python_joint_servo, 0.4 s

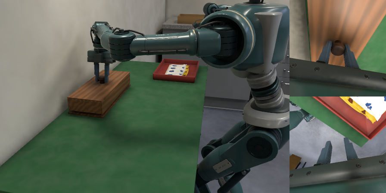R joints 92 82 -85 130 -85 95 -21, 328 -324 139, 0 1 -100, 93 -36 0, 31. L joints 86 38 -85 75 82 -98 -32, 548 265 93, -5 12 -99, -93 -36 0, 31. Torso joints 318. Base. Camera -250 1059 490, 54 -75 -40, -81 -58 0
right.servo_j([1.610, 1.432, -1.480, 2.262, -1.481, 1.662, -0.373])
right.gripper.move(0.031)
left.servo_j([1.493, 0.659, -1.484, 1.306, 1.432, -1.707, -0.560])
left.gripper.move(0.031)
torso.move(0.318)
base.move(0.000, 0.000, 0.000)

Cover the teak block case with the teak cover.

right.servo_j([1.610, 1.433, -1.480, 2.263, -1.481, 1.661, -0.373])
left.servo_j([1.481, 0.659, -1.486, 1.308, 1.425, -1.696, -0.557])
left.gripper.move(0.000)
